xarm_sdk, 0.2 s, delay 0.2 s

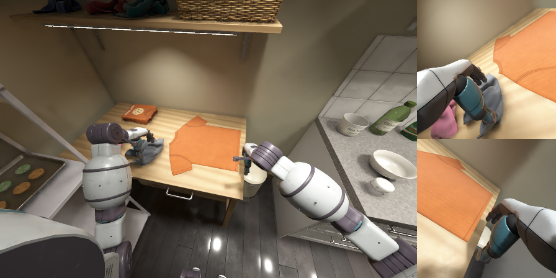R 581 -93 882, -1 0 -100, 100 7 -1, 96, tips 22 1 154, 30 116 155, 6 118 154. L 535 439 923, 0 1 -100, -100 -3 0, 95, tips 22 -1 153, 30 -115 154, 6 -116 154. Base. Head 12 48. Camera 151 16 1507, 65 14 -74, 21 -98 0
right.set_servo_cartesian([580.9, -93.0, 881.8, -179.6, 0.2, 93.8])
right.set_gripper_position(686)
right.move_thumb(21.6, 0.7, 153.7)
right.move_index(29.7, 115.9, 154.9)
right.move_middle(5.9, 118.4, 154.4)
left.set_servo_cartesian([534.7, 438.8, 922.8, -179.9, 0.7, -88.1])
left.set_gripper_position(676)
left.move_thumb(21.8, -0.8, 153.0)
left.move_index(29.7, -115.3, 154.4)
left.move_middle(5.9, -116.3, 154.4)
base.move(0.0, 0.0, 0.0)
head.move(12.0, 48.0)

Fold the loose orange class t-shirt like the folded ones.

right.set_servo_cartesian([577.5, -82.4, 879.8, -179.6, 0.2, 93.3])
right.set_gripper_position(599)
right.move_thumb(21.6, 5.8, 153.3)
right.move_index(29.7, 109.7, 154.5)
right.move_middle(5.9, 109.8, 154.4)
left.set_servo_cartesian([522.4, 402.2, 922.7, -179.9, 0.8, -89.8])
left.set_gripper_position(594)
left.move_thumb(21.8, -7.4, 152.8)
left.move_index(29.7, -109.5, 154.2)
left.move_middle(6.0, -109.8, 154.4)
base.move(-0.1, 0.0, 0.0)
